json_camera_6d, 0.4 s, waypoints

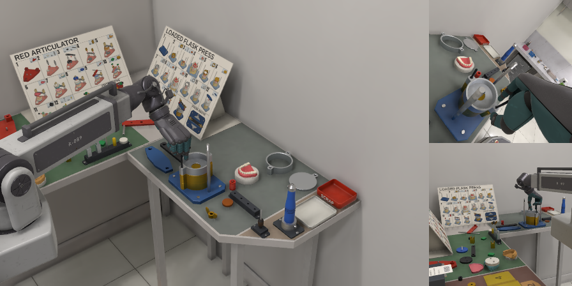R -105 34 1786, 1 82 58, 79 34 -50, 12, tips 15 26 122, 15 69 123, 6 37 87, -8 31 78, -18 32 70. Base. Camera 2029, -1 -82 -57
{"arm": {"position": [-0.105, 0.034, 1.786], "rotation": [0.609, -0.467, 0.642, 0.793, 0.343, -0.503], "gripper": 0.012, "thumb": [0.015, 0.026, 0.122], "index": [0.015, 0.069, 0.123], "middle": [0.006, 0.037, 0.087], "ring": [-0.008, 0.031, 0.078], "little": [-0.018, 0.032, 0.070]}, "base": [0.000, 0.000, 0.000]}

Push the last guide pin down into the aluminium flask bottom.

{"arm": {"position": [-0.105, 0.040, 1.789], "rotation": [0.608, -0.467, 0.642, 0.794, 0.343, -0.502], "gripper": 0.012, "thumb": [0.015, 0.024, 0.122], "index": [0.015, 0.070, 0.123], "middle": [0.006, 0.036, 0.087], "ring": [-0.008, 0.031, 0.078], "little": [-0.018, 0.033, 0.071]}, "base": [0.000, 0.000, 0.000]}
